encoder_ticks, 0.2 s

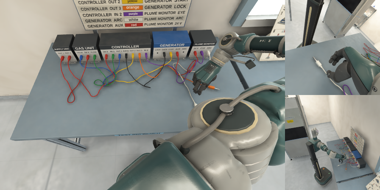R joints 58 107 -96 95 -44 75 62, 197 -474 898, -13 5 -99, 4 100 5, 23, tips 15 28 124, 23 66 125, 6 66 126, -10 40 66, -21 39 60. Torso joints 735. Base. Head -37 60. Camera 103 -47 1439, 39 -30 -87, -61 -79 0
2710,3268,956,3125,1544,2897,2750,23,15,28,124,23,66,125,6,66,126,-10,40,66,-21,39,60,735,0,0,2048,1622,2734

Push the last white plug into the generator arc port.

2699,3295,889,3168,1615,2771,2774,23,15,28,124,23,66,125,6,65,126,-10,41,66,-21,39,59,735,0,0,2048,1623,2733
